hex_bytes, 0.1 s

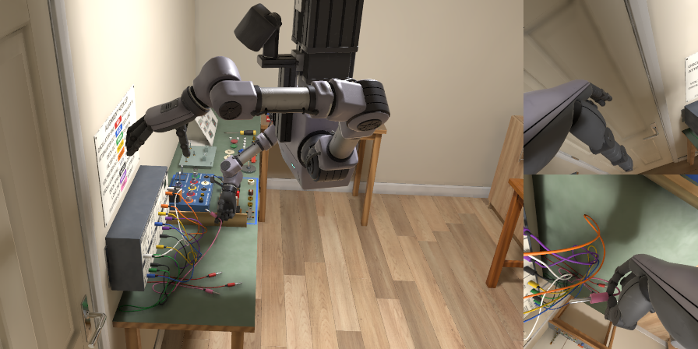R -134 1151 1782, -17 3 -98, -4 100 4, 0, tips 13 37 108, 21 51 110, 5 45 63, -12 43 56, -28 40 51. L -205 483 1026, -17 98 14, 98 16 9, 96, tips 15 12 123, 26 -105 124, 5 -106 125, -16 -106 122, -40 -102 103. Base. Camera 2103, 2 47 88, 100 -4 0

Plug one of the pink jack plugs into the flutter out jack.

8718157BA81B8D5913FEA800800800800800800800800800800800800800800800800800800800800800000800800800800800800800800800800800800800800800800800800
